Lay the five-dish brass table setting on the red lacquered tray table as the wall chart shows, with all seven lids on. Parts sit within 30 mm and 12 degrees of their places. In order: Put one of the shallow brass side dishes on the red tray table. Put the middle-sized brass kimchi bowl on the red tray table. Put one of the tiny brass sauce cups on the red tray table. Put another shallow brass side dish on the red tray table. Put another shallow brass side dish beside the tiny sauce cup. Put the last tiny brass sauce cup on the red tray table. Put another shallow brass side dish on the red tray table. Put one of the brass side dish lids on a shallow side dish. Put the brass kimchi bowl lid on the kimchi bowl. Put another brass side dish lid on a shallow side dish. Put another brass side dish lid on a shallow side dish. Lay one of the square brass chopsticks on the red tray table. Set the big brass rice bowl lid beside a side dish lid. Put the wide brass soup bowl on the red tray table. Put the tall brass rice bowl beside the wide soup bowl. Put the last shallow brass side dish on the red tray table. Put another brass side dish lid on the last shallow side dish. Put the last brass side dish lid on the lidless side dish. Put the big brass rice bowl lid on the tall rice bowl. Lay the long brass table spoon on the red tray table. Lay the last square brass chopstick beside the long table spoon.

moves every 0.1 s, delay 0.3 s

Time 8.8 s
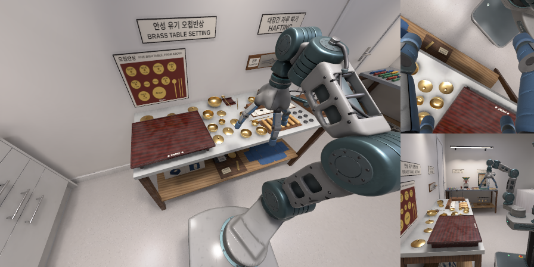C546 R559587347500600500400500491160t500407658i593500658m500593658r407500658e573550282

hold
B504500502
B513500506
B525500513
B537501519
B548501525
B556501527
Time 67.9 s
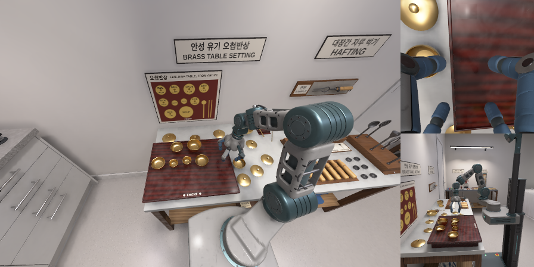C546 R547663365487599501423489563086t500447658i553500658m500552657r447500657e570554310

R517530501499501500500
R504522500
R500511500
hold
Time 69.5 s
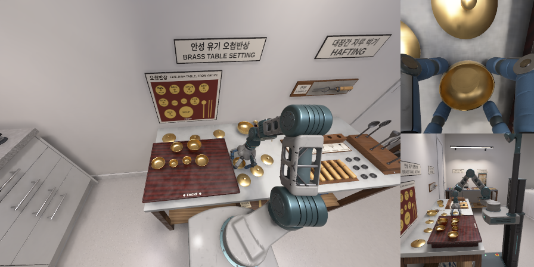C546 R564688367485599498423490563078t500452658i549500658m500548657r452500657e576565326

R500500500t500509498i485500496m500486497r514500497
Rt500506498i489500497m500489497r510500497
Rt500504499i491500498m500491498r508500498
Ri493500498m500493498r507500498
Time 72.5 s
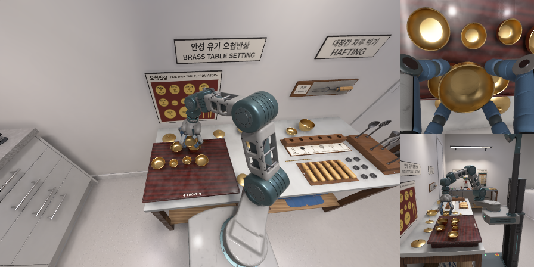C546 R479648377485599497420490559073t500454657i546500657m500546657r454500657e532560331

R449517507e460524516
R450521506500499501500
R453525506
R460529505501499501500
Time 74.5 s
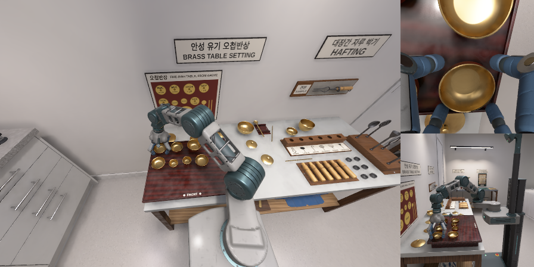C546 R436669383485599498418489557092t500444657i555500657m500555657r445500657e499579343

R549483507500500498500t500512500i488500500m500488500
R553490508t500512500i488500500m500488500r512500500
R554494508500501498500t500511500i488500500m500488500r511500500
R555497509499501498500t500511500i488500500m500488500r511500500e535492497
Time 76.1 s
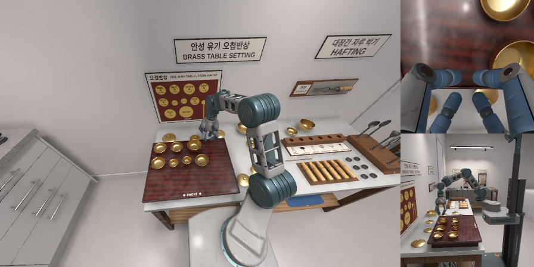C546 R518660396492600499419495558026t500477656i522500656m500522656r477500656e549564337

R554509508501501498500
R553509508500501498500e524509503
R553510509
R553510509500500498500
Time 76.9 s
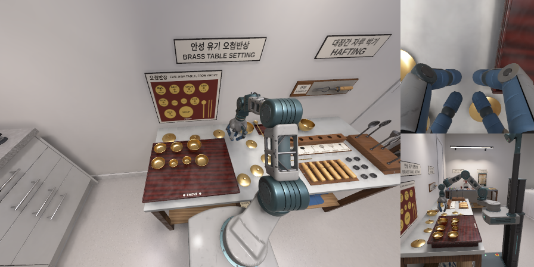C546 R563668403497600499419498559030t500475658i524500657m500524657r476500657e569570340

R550513508501500498500
R542513506
R531511505500501499500
R516507503
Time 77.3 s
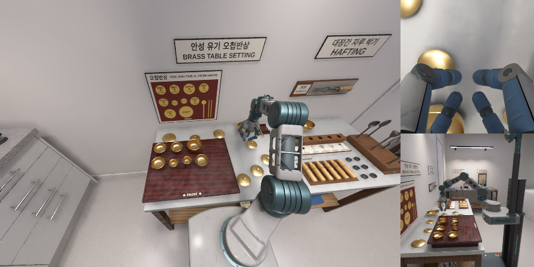C546 R585673407499600500420499559030t500475658i524500657m500524657r476500657e578576344

hold
R500500500501500499500
hold
hold
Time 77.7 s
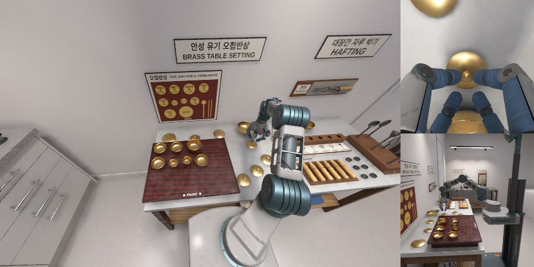C546 R596677408499600500420500560030t500475658i524500657m500524657r476500657e582580345

R500507501
R500515501
R500520501
R500518501t500506500i495500500m500495500r504500500
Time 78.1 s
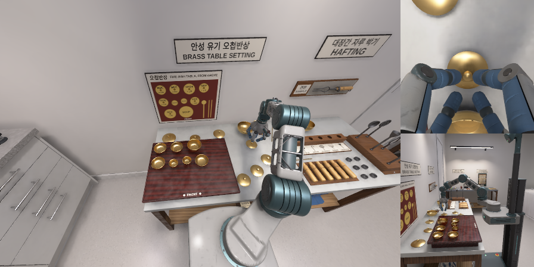C546 R596677409500600500420500560030t500475658i524500657m500524657r476500657e582580346

R499514500
R499510500t500506499i495500500m500495500r504500500
R499506500t500506499i495500500m500495500r504500500
R500502500t500505500i495500500m500495500r504500500
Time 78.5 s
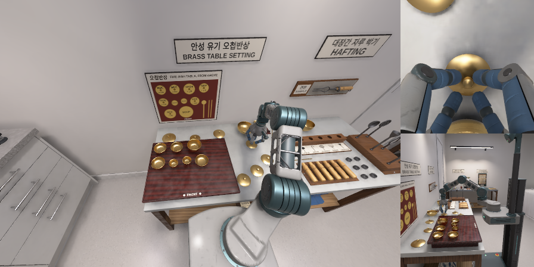C546 R596684409500600500420500560025t500478658i523500658m500522658r477500657e582583348

Rt500504500i495500500m500495500r504500500
Rt500499500i497500500m500497500r505500500
Ri500500499m500500499r505500500
Ri500500499m500500499r505500500
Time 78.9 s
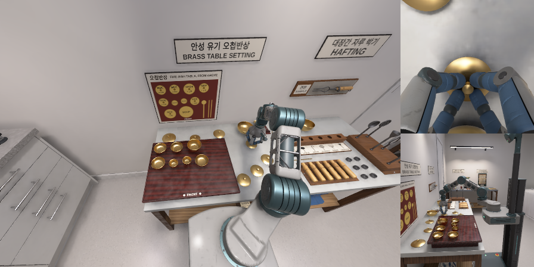C546 R596687409500600500420500560014t500485658i517500658m500517658r482500657e582584348

Rt500505499i493500497m500493497r504500498
Rt500510496i484500493m500484493r512500493
Rt500512495i481500491m500482491r514500491
R498495499r515500491
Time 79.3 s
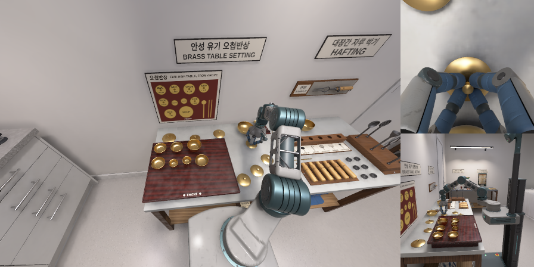C546 R596687409500600500420500560015t500483657i518500658m500517658r486500658e582584348

R494486499r514500492e498494494
R483477497
R470471495
R459470494500499500500t500511494i480500490m500481490r516500491
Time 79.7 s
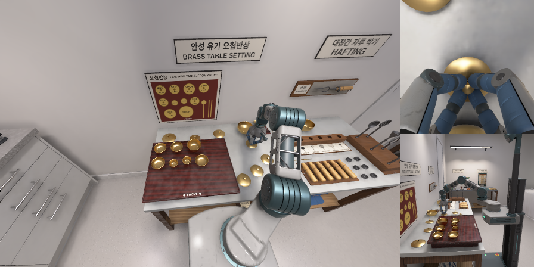C546 R595684409500600500420500560010t500486657i516500658m500515657r487500657e582583347

R454473492t500513493i478500488m500479488r518500489
R452476491499499500500t500514492i476500486m500477486r520500488
R451478492
R449480492r519500488
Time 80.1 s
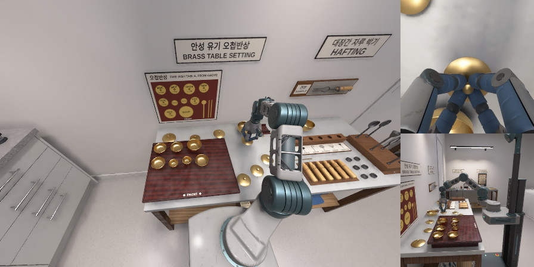C546 R580672406500600501420500560010t500486657i516500658m500515657r487500657e574573342

R449482492499499501500
R449483492
R449484492500499500500e479493492
R448485491500499500500
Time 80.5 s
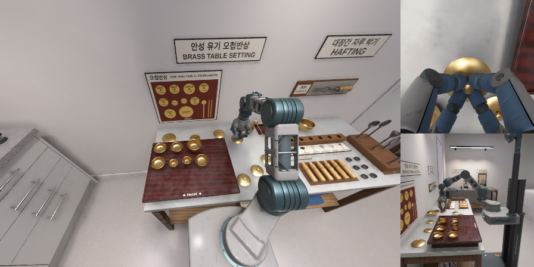C546 R558664403500600500419500559009t500486657i516500658m500515657r487500657e564567338

R448485491
R448487492
R448488491500499500500
R447489491
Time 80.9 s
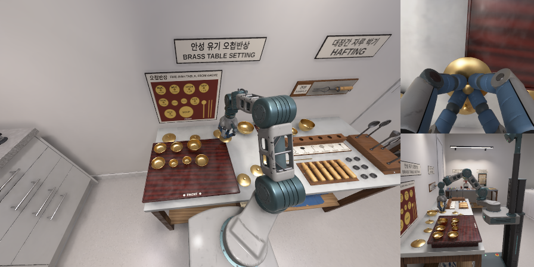C546 R537657399500600500418500558009t500486657i516500658m500515657r487500657e554564335

R447490491500499500500
R447491492
R447491492
R447493491500499501500i476500485m499477486r518500489
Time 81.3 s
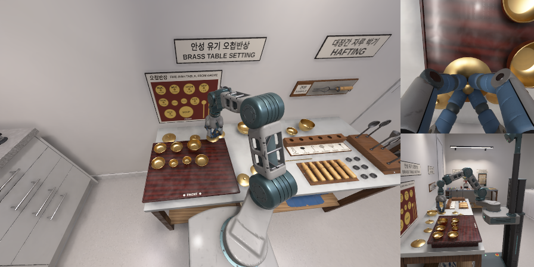C546 R515653395501600500418500557009t500486657i516500658m500515657r487500656e544562334

R446495491
R446497491499499500500e470509505
R446500491499499500500m499477486
R448505491500499500500m499477486
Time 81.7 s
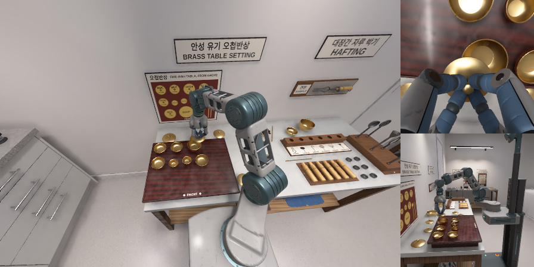C546 R492650392500600501417500556009t500486657i515500658m500514657r487500657e532563335

R449510492m499477486
R458516493500499500500m499477486
R472521495m498477486r518500490
R487519498m498477486
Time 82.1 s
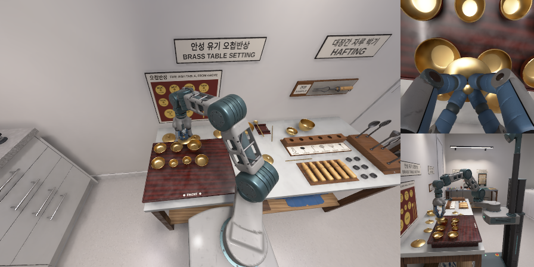C546 R470652388501600500417501555009t500486657i515500658m500514657r487500657e518568338

R495509499501500501500m498477486
R499502500m498477486
Rm498477486
Rm498477486
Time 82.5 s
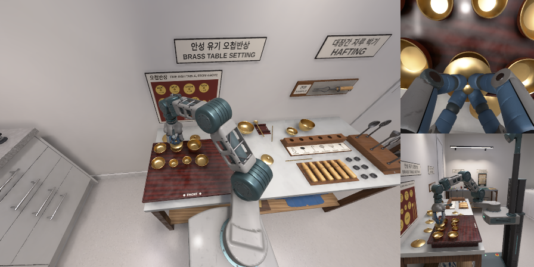C546 R462659386501600500416501555009t500486657i515500658m500514657r487500657e511571339

Rm498476486
Ri476500485m498476486
R501502499m498476486r517500490
R501507497m498477486
R500510497m498477486
R500510498t499514492m498476486
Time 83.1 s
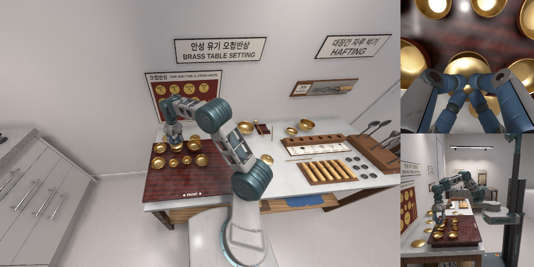C546 R462659387500600500416500555009t500486657i515500658m500514657r487500657e511571339

R500509499t499514492m498476486
R500508500t499514492m497476486
R500506500t499514492m497476485
Rt499514492m497476485
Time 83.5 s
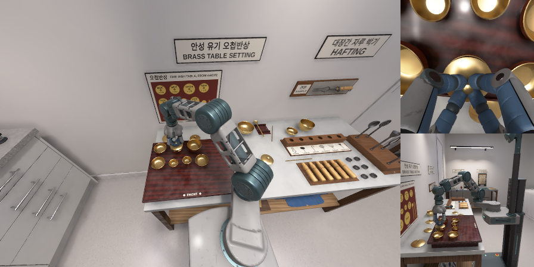C546 R462663386500600500416500555009t500486657i515500658m500514657r487500657e511572339

Rt499514492m497476485
Rt499514492m497476485
Rt499514492m497476485
Rt499514492m497476485
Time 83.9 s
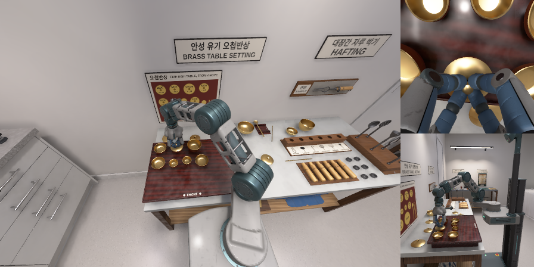C546 R462665386500600500416500555009t500486657i515500658m500514657r487500657e511572340

Rt499514492m497476485
Rt499514492m497476485
Rt499514492i475501485m497476485
Rm497476486
R500501500m497476486
Rt499514493m497476486
Rt499514492m496476485
Rt499511494i481500489m497482489r513500493
R500500500t500504498i493500497m499494497r504500498
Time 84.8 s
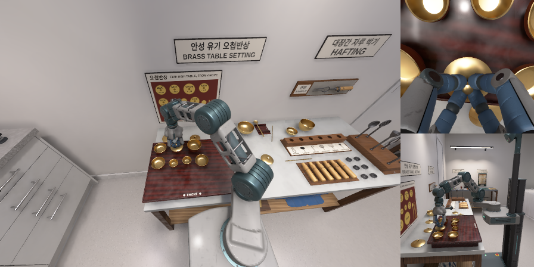C546 R462665386500600500416500555011t500485657i516500658m500515657r486500657e511572340

Rt500499500i501500500m500501500r499500500
Rt500497500i503500500m500503500r497500500
Rt500495500i505500500m500505500r495500500
Rt500492500i508500500m500508500r491500500
Ri508500499r493500500
Rt500496500i507500499m500504500
hold
Ri499500500
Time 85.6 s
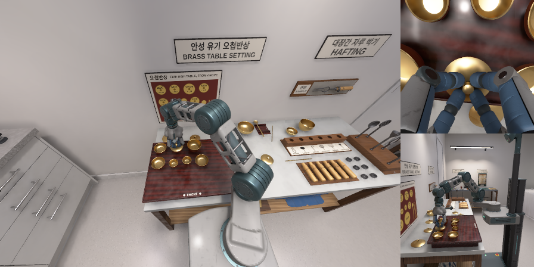C546 R462665386500600500416500555024t500479657i521500658m500521657r479500657e511572340

R500498500
R501490500
R504481502
R516477510
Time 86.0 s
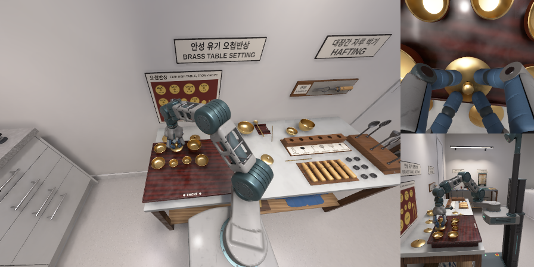C546 R462665386500600500416500555028t500476657i525500657m500524657r477500657e511572340

R529480519t500499500i501500500m500501500r499500500
R539488527
R543497529e525503510
R545503529500501500500
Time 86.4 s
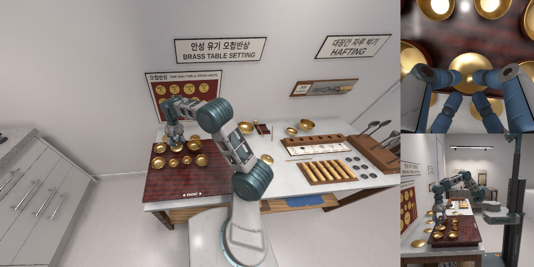C546 R467657388500600501416500555028t500476657i524500657m500524657r477500657e516569339

R546507528
R544509529500501500500
R543511529
R544513529500501500500
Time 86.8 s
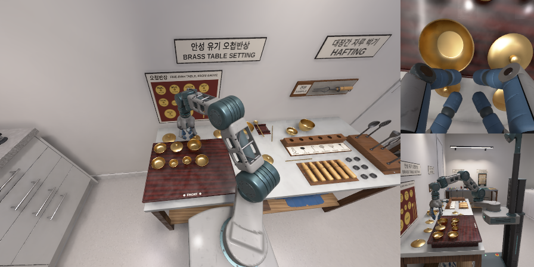C546 R484657400500600500417500555030t500475657i525500657m500524658r476500657e525571344

R544513528
R543514528
R543515528
R543516528501501500500
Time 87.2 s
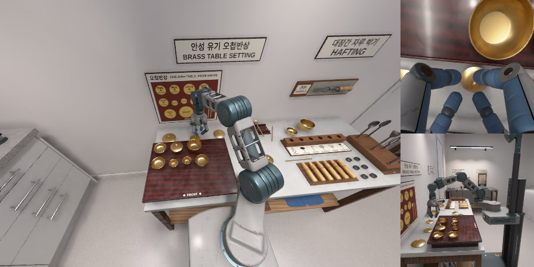C546 R503661412500600500417500556030t500475657i525500657m500524658r476500657e533575351

R543517528
R542518527
R540519526500501499500
R532517521
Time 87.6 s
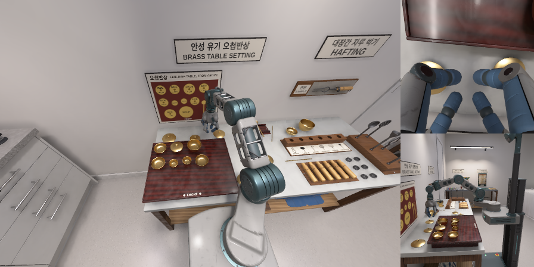C546 R521668424500600500418500557030t500475657i525500657m500524658r476500657e540583359

R523515515
R512508508501500500500
R504503503
hold
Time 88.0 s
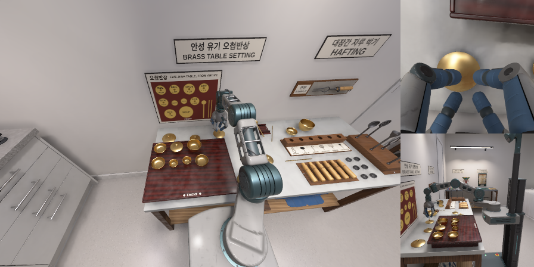C546 R536675434500600499418501557030t500475657i525500657m500524658r476500657e545593365

hold
hold
R499507501e501508501
R499515502
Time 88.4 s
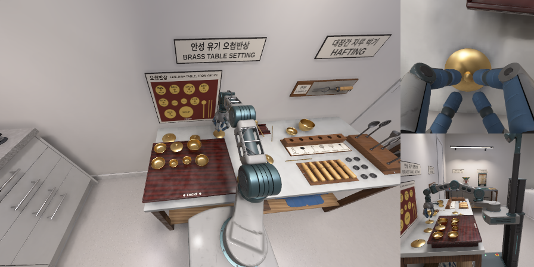C546 R538677435500600500418500557030t500475657i525500657m500524658r476500657e546593366

R499520501
R500518501t500504500i496500500m500495500r504500500
R500515500
R500511500t500504500m500495500r504500500
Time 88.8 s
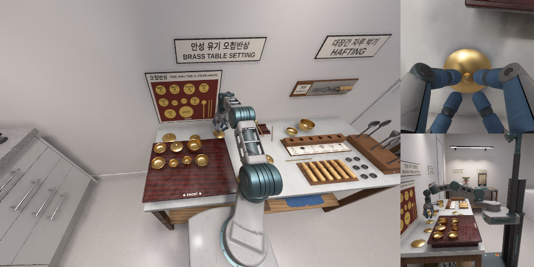C546 R538680436500600500418500557030t500475657i525500657m500524658r476500657e546597366

Rt500504500i496500500m500495500r504500500
R500502500t500504500i496500500m500495500r504500500
R500500500t500504500i496500500m500495500r504500500
Rt500504500i496500500m500495500r504500500
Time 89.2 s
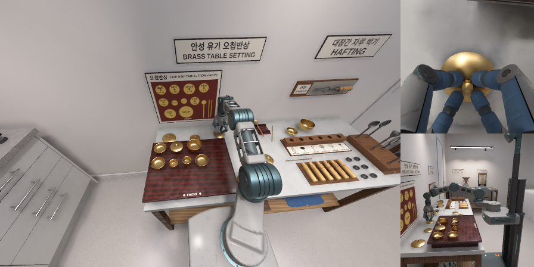C546 R538686435500600500418500557021t500479657i521500657m500520658r480500657e545599367

R500500500t500500501i496500500m500495500r504500500
Rt500499500i501500500m500499500r504500500
Ri501500500m500500499r505500500
Rt500505498i494500498m500493497r505500498
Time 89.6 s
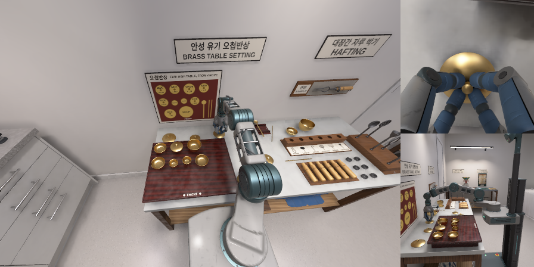C546 R538686436500600500418500557013t500483658i517500658m500515658r485500657e546599367

Rt500511495i485500493m500485492r512500493
Rt500512494i482500491m500482490r515500490
R500499500
Rr514500492
Rt500511495m500483491r514500492
Ri483500491m500482490r515500492
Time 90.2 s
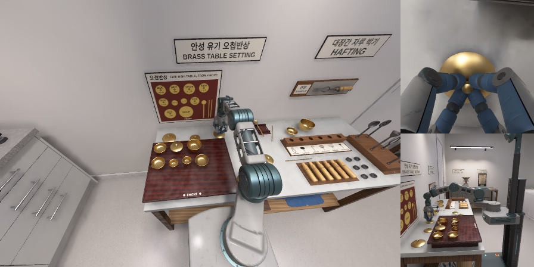C546 R538686436500600500418500557010t500484657i516500657m500513657r487500657e546599367

hold
Rt500512494i482500490m500481489r515500491
Rr516500491
Ri481500490
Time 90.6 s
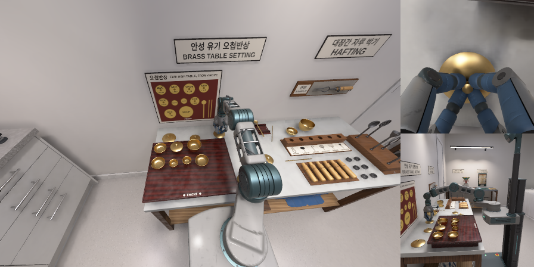C546 R538686436500600500418500557010t500484657i516500657m500513657r487500657e546599367

R500497500i480500489m500480488r517500490
R499488499t500513493
R497477497m499479488
R490466490i479500488r518500489
R481459481t500514493i478500487m499477486r519500488
R473460473m499477486
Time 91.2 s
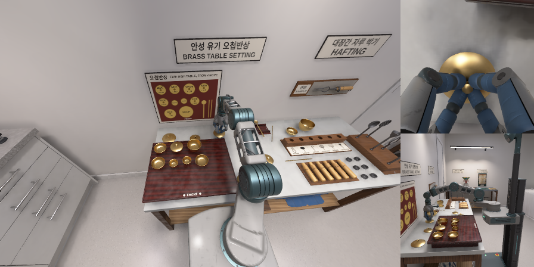C546 R537682435500600500418500557010t500484657i516500657m500513657r487500657e545596366

R469464468m499477486
R466470466499499500500m499477486
R464473464
R463476463e491477473
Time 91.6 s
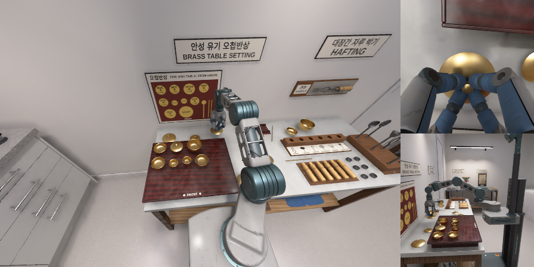C546 R527666425500600501418500557010t500484657i516500657m500513657r487500656e543581357

R462479462e491480474
R462482461e490482475
R460485461499499500500
R460489460
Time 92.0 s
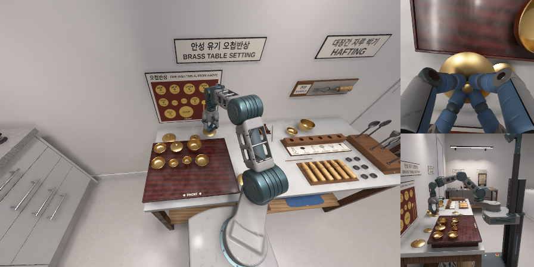C546 R512655410500600501418500557010t500484657i516500657m500513657r487500656e539570346

R462495462
R470504470i477501487m499477486r518501489
R479511479m499477486r518501489
R490509490m499477486r518501489
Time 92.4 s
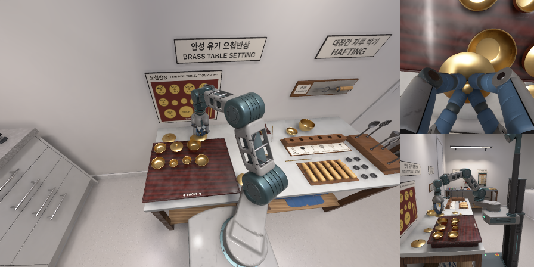C546 R496651394500600500417500556010t500484657i516500657m500513657r487500656e534564336

R497504496500499500500m499477485r518501489
R500500500m499477485r518501489
Rm498477485r518501489
Ri477501486m498477486r518501489
